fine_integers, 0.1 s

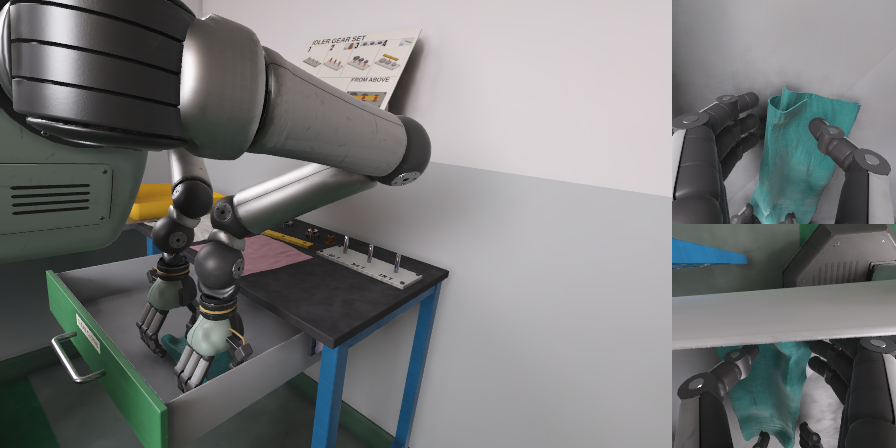R 265 -69 695, 0 1 -100, -100 -1 0, 49, tips 0 -34 145, 23 33 147, 0 33 146, -23 32 147. L 277 113 692, -1 1 -100, 100 -1 -1, 50, tips 0 34 145, 23 -33 147, 0 -33 147, -23 -33 147. Base. Camera -30 -536 1153, 76 60 -25, 64 -76 11
26546,-6908,69483,-22267,22112,153,4927,0,-3428,14497,2303,3285,14655,0,3269,14627,-2303,3237,14673,27734,11337,69201,-22273,-22015,-38,4954,0,3439,14493,2303,-3252,14669,0,-3285,14690,-2303,-3282,14672,0,0,0

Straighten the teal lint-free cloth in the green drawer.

26553,-6907,69484,-22266,22118,149,4267,0,-2978,14497,2303,2885,14655,0,2919,14626,-2303,2787,14673,27736,11349,69197,-22271,-22016,-39,4206,0,2989,14493,2303,-2802,14669,0,-2835,14690,-2303,-2832,14672,24,-9,-3
